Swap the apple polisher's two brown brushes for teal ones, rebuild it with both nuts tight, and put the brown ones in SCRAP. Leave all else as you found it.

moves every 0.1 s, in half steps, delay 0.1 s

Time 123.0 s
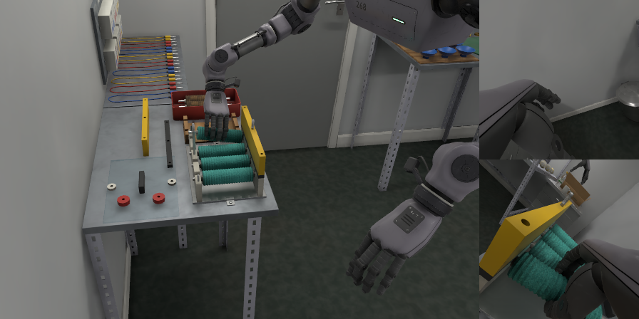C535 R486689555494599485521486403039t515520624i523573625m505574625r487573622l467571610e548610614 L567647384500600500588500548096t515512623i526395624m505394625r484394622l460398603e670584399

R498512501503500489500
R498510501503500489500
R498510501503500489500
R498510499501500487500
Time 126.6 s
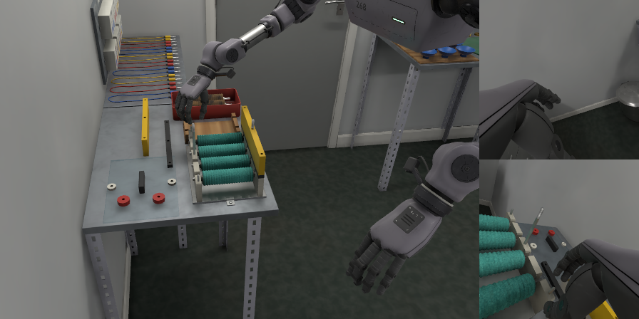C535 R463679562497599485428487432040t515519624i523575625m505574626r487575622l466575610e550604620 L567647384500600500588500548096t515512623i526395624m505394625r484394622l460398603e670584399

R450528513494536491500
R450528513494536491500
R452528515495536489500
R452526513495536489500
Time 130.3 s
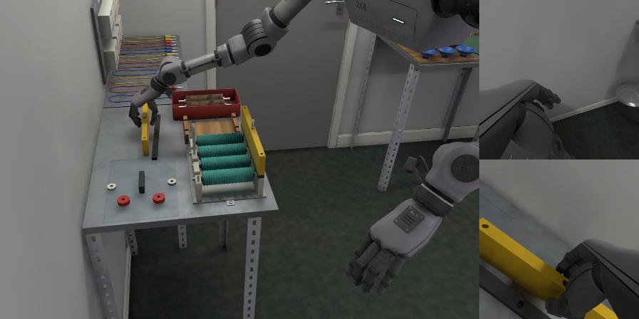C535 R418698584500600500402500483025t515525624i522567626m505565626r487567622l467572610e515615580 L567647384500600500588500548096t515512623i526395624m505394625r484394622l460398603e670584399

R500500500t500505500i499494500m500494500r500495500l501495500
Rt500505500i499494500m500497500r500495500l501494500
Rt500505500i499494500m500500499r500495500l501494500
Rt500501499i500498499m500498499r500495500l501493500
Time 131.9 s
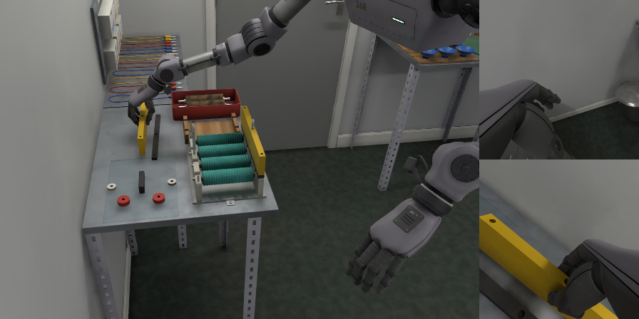C535 R416694576500600499403499476012t516532624i522560626m505559625r488558622l470557609e513615576 L567647384500600500588500548096t515512623i526395624m505394625r484394622l460398603e670584399

R480498439498500501500
R486500456498500501500
R492500477
hold
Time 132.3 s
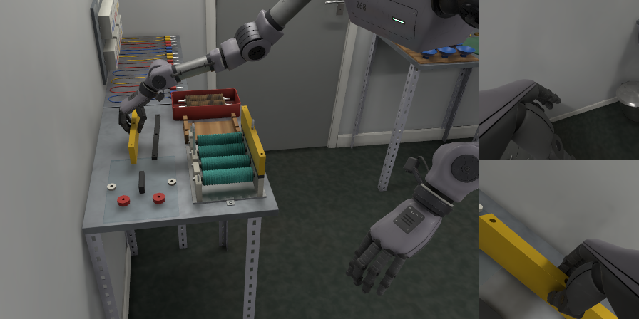C535 R412694565500600497403499476012t516532624i522560626m505559625r488558622l470557609e510615568 L567647384500600500588500548096t515512623i526395624m505394625r484394622l460398603e670584399

hold
R500498500
R500498500
R500504500
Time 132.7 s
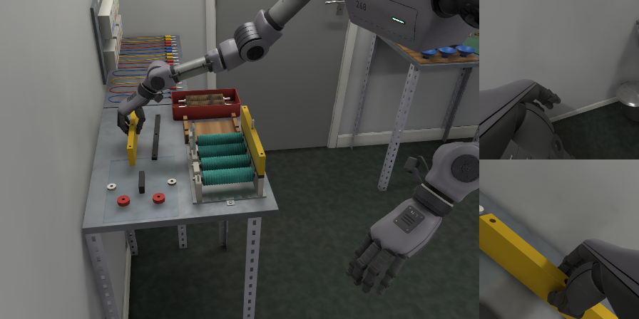C535 R412694564500600497403499476012t516532624i522560626m505559625r488558622l470557609e510615568 L567647384500600500588500548096t515512623i526395624m505394625r484394622l460398603e670584399

R501512502500498500500t502532486m500489495l499499500
R500514500
R500512500498496501500
R500508500l499498500
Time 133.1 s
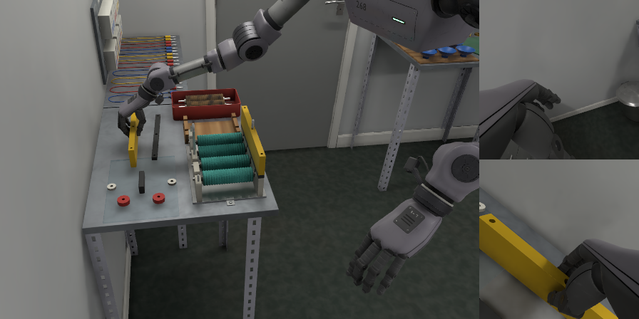C535 R412696564500600497403499475012t516532624i522560626m505559625r488558622l470557609e508613567 L567647384500600500588500548096t515512623i526395624m505394625r484394622l460398603e670584399

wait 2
Rl499498499
R500500500t501525490i499485494m500492496r500497499l499498500
Rt500509498i500495499m500497499r500499500l500499500
Rt500499500i500501500m500501500r500501500l500501500
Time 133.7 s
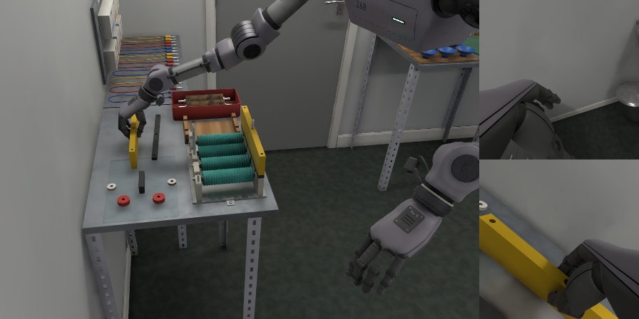C535 R412697564500600497404499474012t516532624i522560626m505559625r488558622l470556610e507613567 L567647384500600500588500548096t515512623i526395624m505394625r484394622l460398603e670584399

hold
Ri500501500m500501500r500501500l500502500
Rt500500499i500501500m500501500r500502500l500502500
Rt500498500i500503500m500503500r500503500l499503500
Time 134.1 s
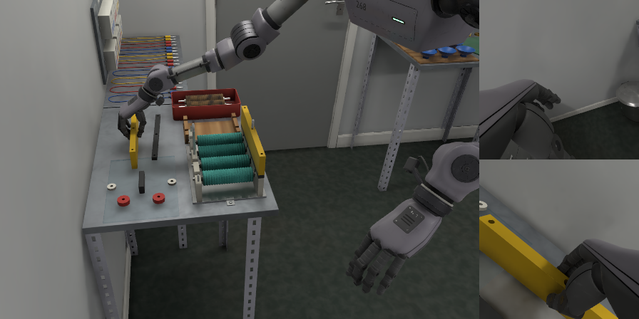C535 R412697564500600497404499474016t516530624i522561626m505560626r488559622l470558609e507613567 L567647384500600500588500548096t515512623i526395624m505394625r484394622l460398603e670584399

Rt500495500i501506500m500507500r499508500l499507500
Rt499492500i501509499m500509499r499510500l498509500
Rt499491500i501510499m500511499r499511500l497513500
Ri501507500m500508500r499508500
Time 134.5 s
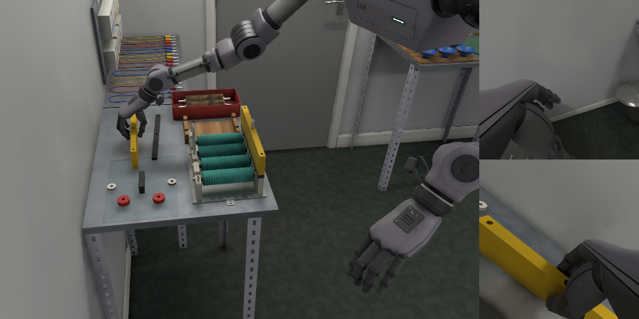C535 R412697564500600497404499474030t515523624i522569625m505568625r487568622l468566610e507613567 L567647384500600500588500548096t515512623i526395624m505394625r484394622l460398603e670584399

Rt500497500l499507500
hold
hold
hold
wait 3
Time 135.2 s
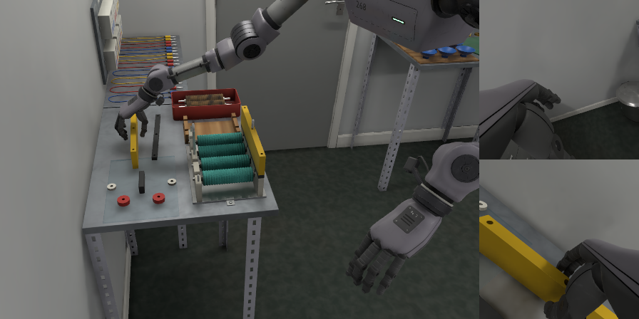C535 R412697564500600497404499474041t515519624i523574626m505575625r487575622l466575610e507613567 L567647384500600500588500548096t515512623i526395624m505394625r484394622l460398603e670584399

R498498501
R498486501
R501468502
R508448508498502501500
R520436520494506500500
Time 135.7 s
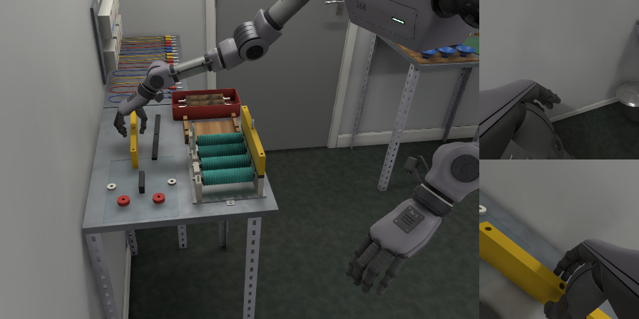C535 R413691565500600496403499474041t515519624i523574626m505575625r487575622l466575610e512616572 L567647383500600500588500548096t515512623i526395624m505394625r484394622l460398603e670584399

R542452541483512498500
R563480560474516496500
R573510565472516497500
R565528559474514496500
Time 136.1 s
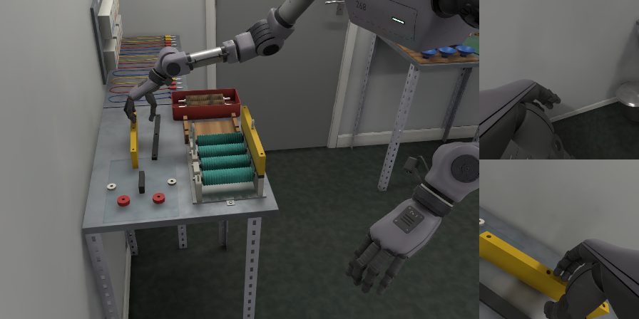C535 R424686575500598482401497484041t515519624i523574626m505575625r487575622l466575610e526617592 L567648384500600500588500547096t515512623i526395624m505394625r484394622l460398603e670584399

R538548535483510498500
R514558515
R502554499
R500540500
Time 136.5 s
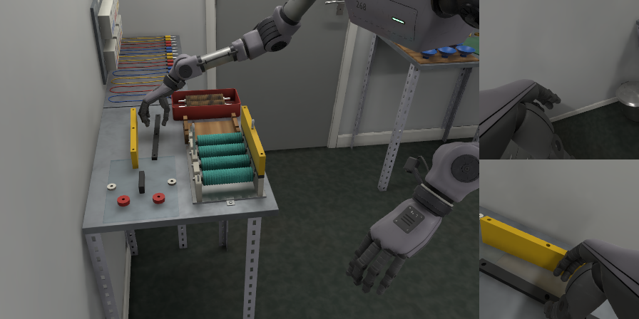C535 R429696579500597475401497489041t515519624i523574626m505575625r487575622l466575610e527617592 L567647383500600500588500548096t515512623i526395624m505394625r484394622l460398603e670584399

R501522502
hold
hold
R500512500t500502500i500498500m500498500r500498500l500499500
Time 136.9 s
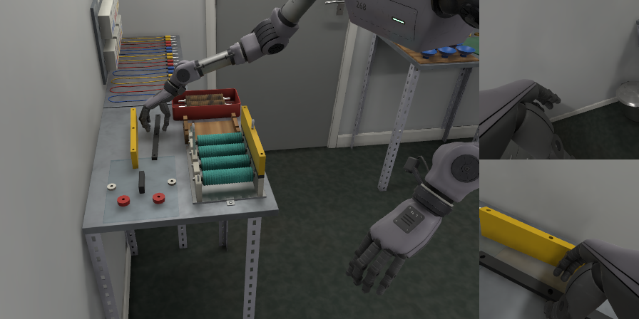C535 R429699579500597475401497489041t515519624i523574626m505575625r487575622l466575610e526618591 L567647384500600500588500548096t515512623i526395624m505394625r484394622l460398603e670584399

R500524500t500505500i499494500m500495500r500495500l501496500
R500528500m500495500
R498524501t500504500i499494500m500495500r500495500l501496500
R500514500t500503500i499494500m500495500r500495500l501495500
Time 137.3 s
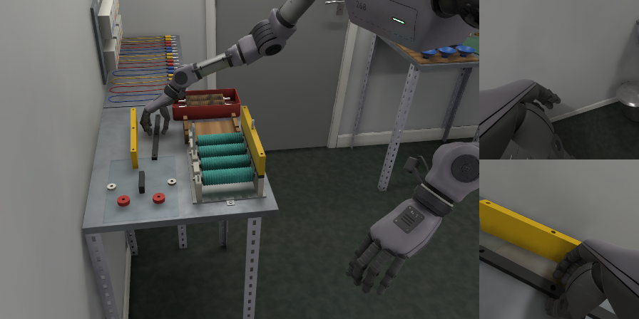C535 R429704579500597475401497489030t515524624i522568626m505569625r487569622l467571610e523618587 L567647384500600500588500548096t515512623i526395624m505394625r484394622l460398603e670584399

R500504500t500503500i499494500m500495500r500495500l501495500
Rt500503500i499494500m500495500r500495500l501495500
R502504501t500504500i499494500m500495500r500495500l501494500
Rt500504500i499494500m500495500r500495500l501494500
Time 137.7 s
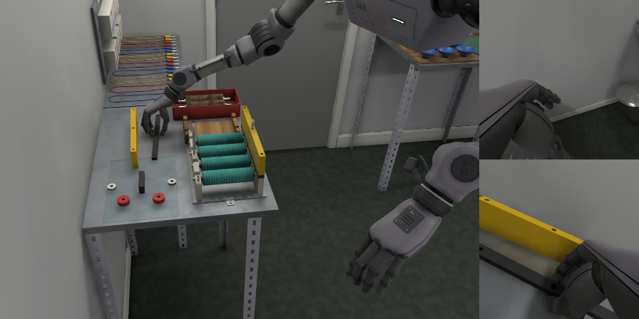C535 R428704579499597475401496488020t515527624i522561626m505563625r488563622l468564610e522618586 L567647384500600500588500548096t515512623i526395624m505394625r484394622l460398603e670584399

R502504499499500498500t500504501i499493500m500495500r500495500l501494500
Rt500499500i500498499m500495500r500495500l501494500
Rm500495500r500495500l501494500
Rt500504499i500496499m500499500r500495500l501493500
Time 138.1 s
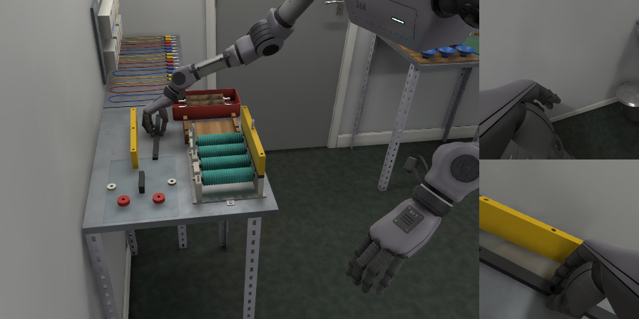C535 R428704579500597475401497488016t515526625i521558626m505557626r488558622l470557610e522617586 L567647384500600500588500548096t515512623i526395624m505394625r484394622l460398603e670584399

Rt501519496i499490498m500498499r501494500
Rt503532489i499483494m500496497l500497499
Rt504540483i498479491m500492495r500496498l500497499
Rt504538483i498478490r500495498
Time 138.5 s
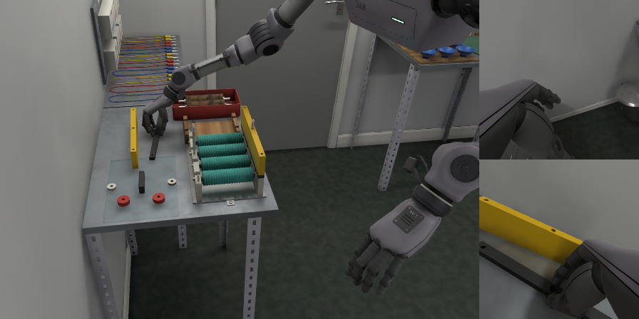C535 R428704579500597475401497488012t515529625i521557626m505556625r489555622l471553610e522617586 L567647384500600500588500548096t515512623i526395624m505394625r484394622l460398603e670584399

Rl500498499
Rt504536484r500496498l500497499
Rl499498499
hold
R504500499
R504488499500498500500i498477489m500493497r500497499l499499500
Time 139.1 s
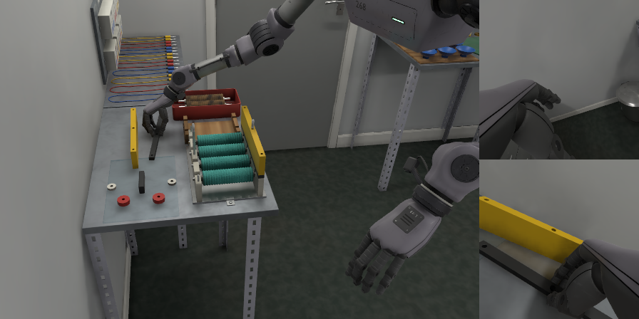C535 R428704579500597475401497488012t515530625i521557626m505556624r488555621l471553609e522618586 L567647384500600500588500548096t515512623i526395624m505394625r484394622l460398603e670584399

R503470497500494500500t503533486i498479490m500494497l499500500
R503446489501492502500t502526490i499482492m500496498r500498499l499500500
R510428475501490502500l499499500
R525426452501492502500t503530488i498480491m500494497r500497499l499499500
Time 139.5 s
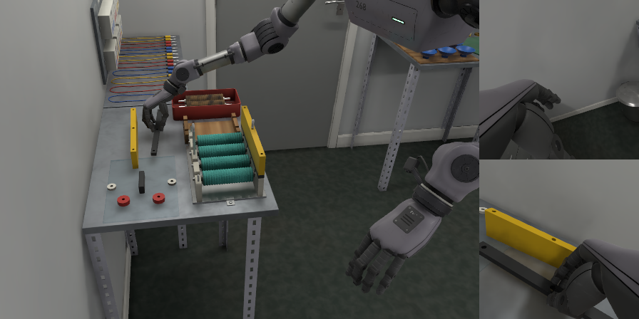C535 R430694576500597476401496483012t515529625i521557626m505557625r488556622l470554609e528617593 L567647384500600500588500548096t515512623i526395624m505394625r484394622l460398603e670584399

R534430433t503533486i498479490l499498500
R538436424498496501500t504536484i498477489m500493497r500496498l499498499
R539436419l499497499
R539438421500496500500l499498499
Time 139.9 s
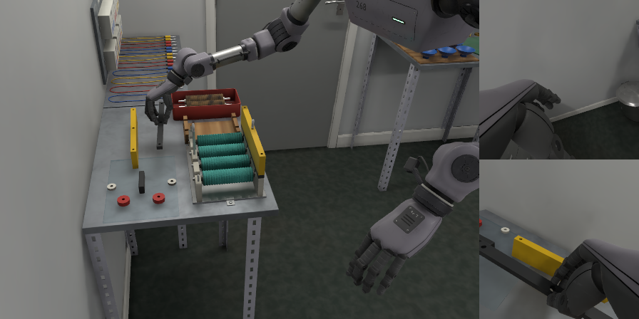C535 R437681562500597476402495480012t515530625i521557626m505557625r488555621l471554609e538619598 L567647384500600500588500548096t515512623i526395624m505394625r484394622l460398603e670584399

R541438419r500497499l498499500
R541438421l498500500
R539438421500496500500l498500500
R540438423l498499500
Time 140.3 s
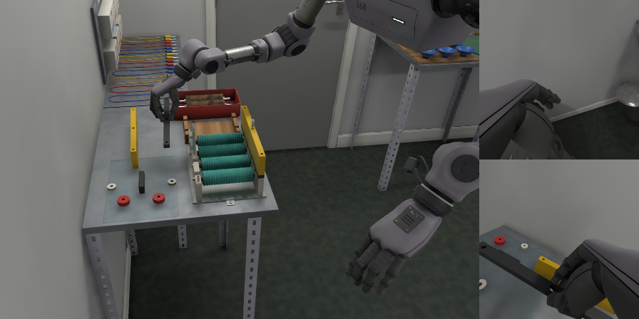C535 R446668546500597477402495479012t515530624i521557626m505557625r488556622l470555609e544623595 L567647384500600500588500548096t515512623i526395624m505394625r484394622l460398603e670584399

R540440423l498499500
R551446428499498498500l498498500
R564454436r500496498l498498499
R575474455l498498499
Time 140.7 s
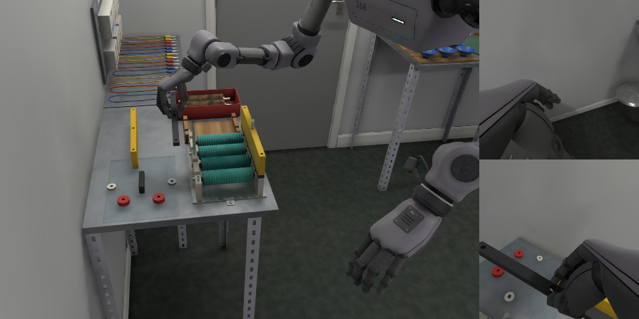C535 R456656531501597477403495478012t515530624i521557626m505557625r488556622l470554609e551629584 L567647383500600500588500548096t515512623i526395624m505394625r484394622l460398603e670584399

R576492474500498500500l498499500
R557510487i498476489r500497499l498500500
R530518494l498500500
R510514497l498499500
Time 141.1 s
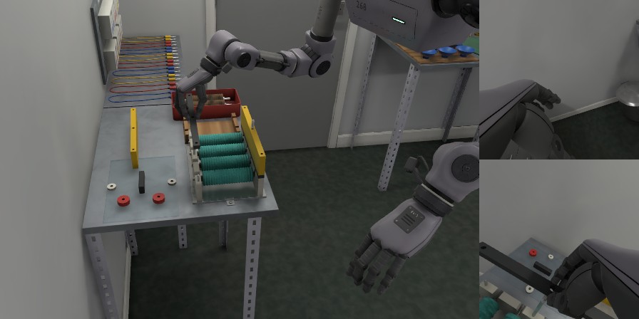C535 R467657527501597477403495477012t515530624i521557626m505557625r488556622l470555609e562631579 L567647384500600500588500548096t515512623i526395624m505394625r484394622l460398603e670584399

R502506499l498499500
Rr500496498l498499500
Rl498499500
Rl498499500
R496500501499500498500i498476488l498499500
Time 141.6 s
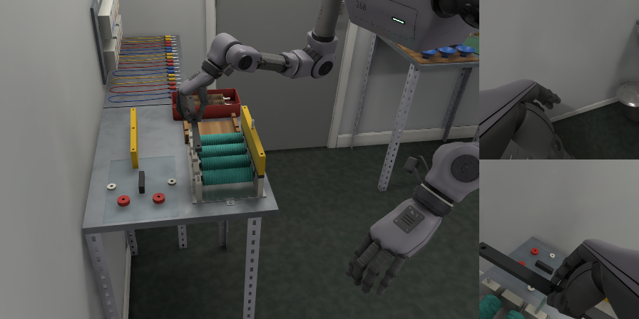C535 R468658527501597477403495477012t515530624i521557626m505557625r488556621l470555609e563632578 L567647384500600500588500548096t515512623i526395624m505394625r484394622l460398603e670584399

R492502500l498499500
R494504500l497499500
R498508499m500494497l497498500
R500512500l497498500
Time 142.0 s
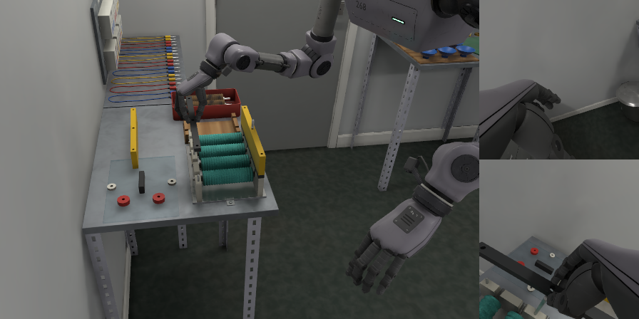C535 R467658527502597477403496477012t515530624i521557626m505557625r488556621l470555609e562631578 L567647384500600500588500548096t515512623i526395624m505394625r484394622l460398603e670584399

R500510500l497498500
Rl497498499
Ri498476488l497498499
Rr500497499l497499500
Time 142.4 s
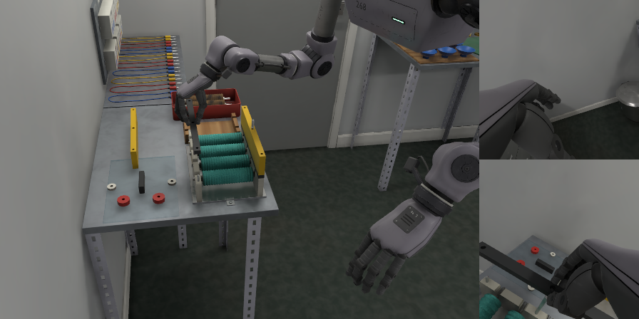C535 R467660527502597477403496477012t515530624i521557626m505557625r488556621l470554609e562632578 L567647384500600500588500548096t515512623i526395624m505394625r484394622l460398603e670584399

Rl497500500
R500500500m500494498l497500500
R500504500499500498500l497499500
R498510501r500496498l497499500
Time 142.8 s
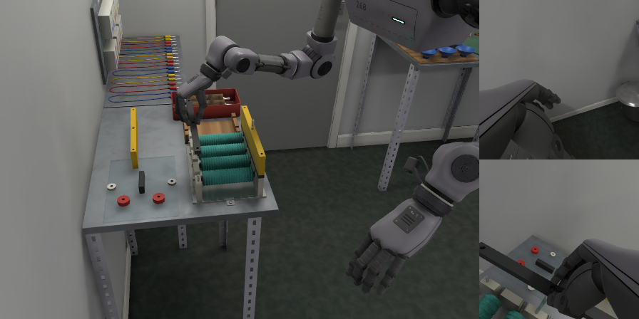C535 R467660527502597477403496477012t515530624i521557626m505557625r488556622l470556609e562632578 L567647384500600500588500548096t515512623i526395624m505394625r484394622l460398603e670584399

R498520501t504535485l497499500
R500532500i498475488l497499500
R500546500l497499500
R501556502l497499500
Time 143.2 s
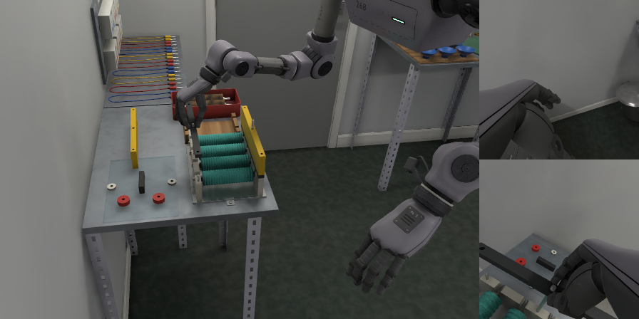C535 R467665527503597476403497477012t515530624i521556626m505557625r488556621l470556609e563632577 L567647384500600500588500548096t515512623i526395624m505394625r484394622l460398603e670584399

R501560502l497499500
R500552500l497499500
R500540500l497499500
R500524500l497499500
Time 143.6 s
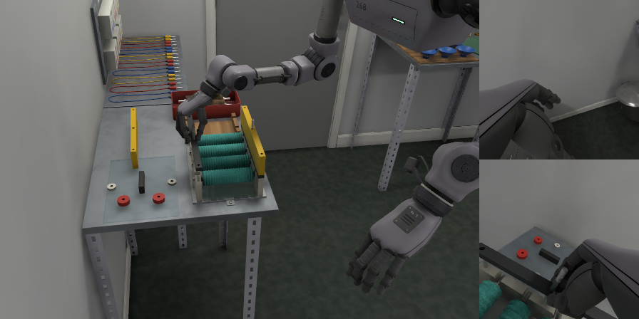C535 R467677527503597476403497477012t515530624i521557626m505557625r488556621l470556609e565632575 L567647384500600500588500548096t515512623i526395624m505394625r484394622l460398603e670584399

R500510500l497499500
Rl497499500
Rl497499500
Rl497499500
R500500500498502501500l497499500
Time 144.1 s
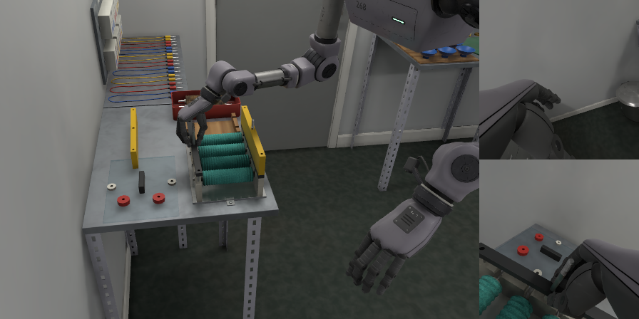C535 R467679527502597477403497477012t515530624i521557626m505557625r488556621l470556609e565632575 L567647384500600500588500548096t515512623i526395624m505394625r484394622l460398603e670584399

R500500500498504501500l497499500
R502502499500504500500r500497499l497499500
R502506499l496499500
R500512500l496499500
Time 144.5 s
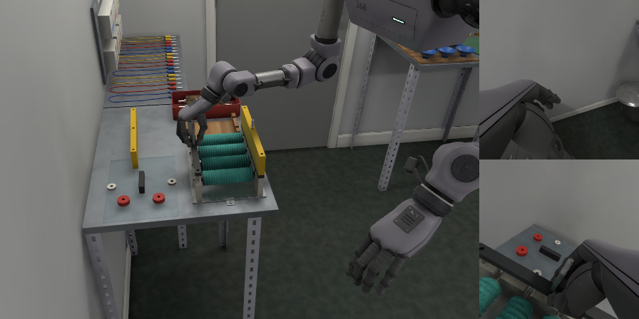C535 R467679527502597476402497479012t515530624i521557626m505557625r488557621l470556609e566633574 L567647384500600500588500548096t515512623i526395624m505394625r484394622l460398603e670584399

R500512500r500496498l496498500
R498512501l496498500
R500512500l496498500
R500512500l496498500
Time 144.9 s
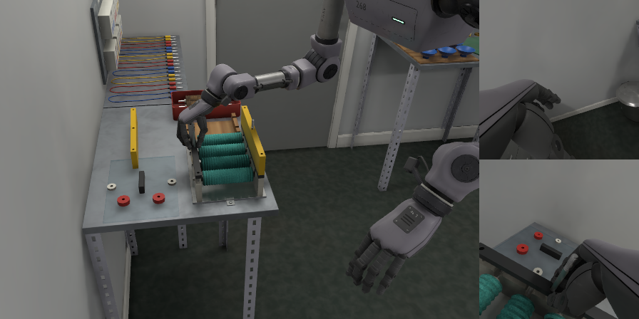C535 R467682527502597476402497479012t515530624i521557626m505557625r488556621l470556609e566633574 L567647384500600500588500548096t515512623i526395624m505394625r484394622l460398603e670584399

R500510500l496498500
R500510500i498474487l496498499
R500512500r500497499l496498499
R500512500l496499500
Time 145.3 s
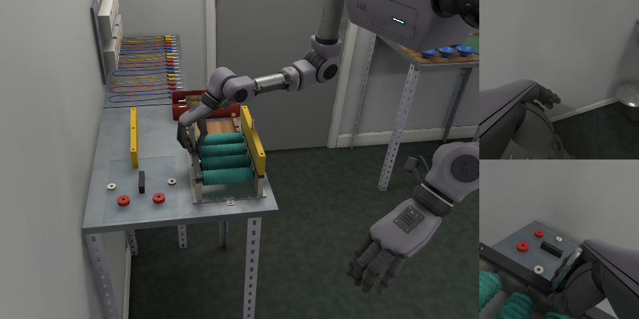C535 R467684527502597476402497479012t515530624i521556626m505557625r488556621l470555609e566633573 L567647384500600500588500548096t515512623i526395624m505394625r484394622l460398603e670584399

R500508500l496501500
Rt505535485l496500500
Rl496499500
hold
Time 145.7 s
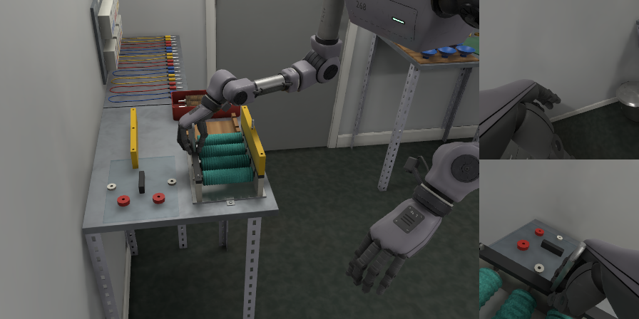C535 R467686527502597476402497479012t515529625i521557626m505557625r488557621l470556609e566633573 L567647384500600500588500548096t515512623i526395624m505394625r484394622l460398603e670584399

Rt504530489i498478490m500495498
Rt501513496i499490496m500498499r500499499
Rt500499500i500501500m500501500r500501500l500501500
hold
Ri500501500m500501500r500501500l500502500
Rt500500499m500501500r500501500
Rt500499500i500502500m500502500r500503500l499503500
Rt500496499i501507499m500506500r499507500l499507500
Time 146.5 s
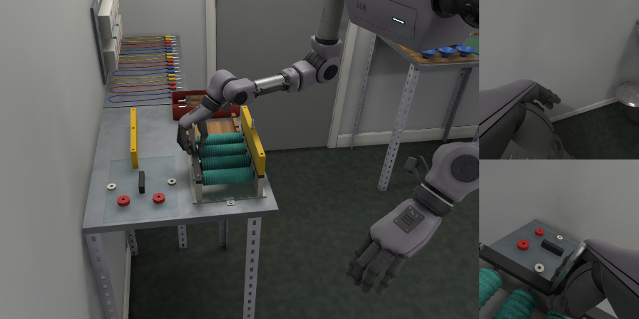C535 R467686527502597476402497479017t515527624i521559626m505559625r488558621l470558609e566633573 L567647384500600500588500548096t515512623i526395624m505394625r484394622l460398603e670584399

Rt500494500i501512499m500509500r499509500l498510500
Rt500493500i501512499m500511500r499511500l498511500
Rt500492500i501510500m500511500r499511500l498511500
Ri501507500m500509500r499509500l498509500
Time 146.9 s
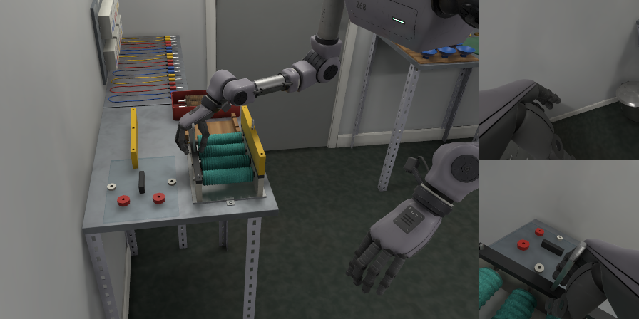C535 R467686527502597476402497479035t515521624i523571625m505570625r487570621l467570609e566633573 L567647384500600500588500548096t515512623i526395624m505394625r484394622l460398603e670584399

Rt500497500m500505500
Rt500500501
Rt500501500
hold
hold
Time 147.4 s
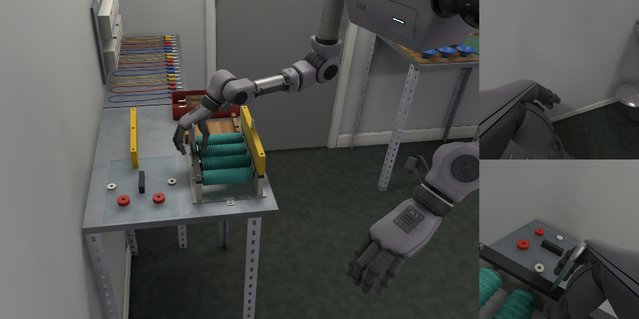C535 R467686527502597476402497479044t515517624i523576625m505576625r487577621l466577609e566633573 L567647384500600500588500548096t515512623i526395624m505394625r484394622l460398603e670584399

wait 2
R500488500
R499472502
R493454514504502499500
R488444532508502498500
R468452552512504499500
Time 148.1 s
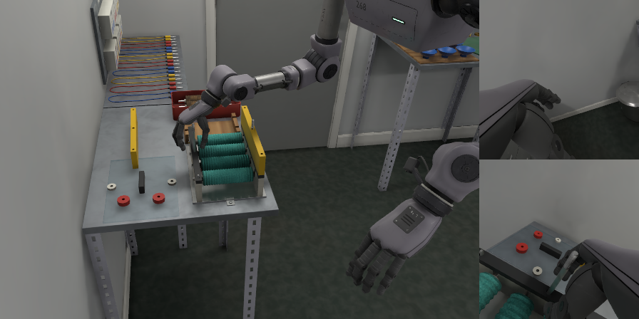C535 R466679529502597478402497480044t515517624i523576625m505576625r487577621l466577609e564632577 L567647384500600500588500548096t515512623i526395624m505394625r484394622l460398603e670584399

R446474568516504498500
R424494566514504498500
R412500558511500501500
R406506552509498502500
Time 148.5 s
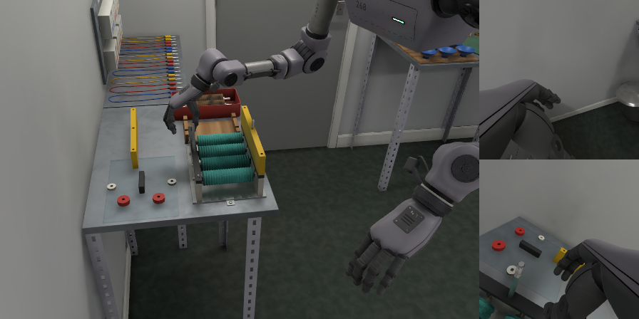C535 R454675542503599487402500482044t515517624i523576625m505576625r487577621l466577609e550628585 L567648384500600500588500548096t515512623i526395624m505394625r484394622l460398603e670584399

R404506550507498502500
R405506548507500502500
R405506548507500502500
R405506548507498502500
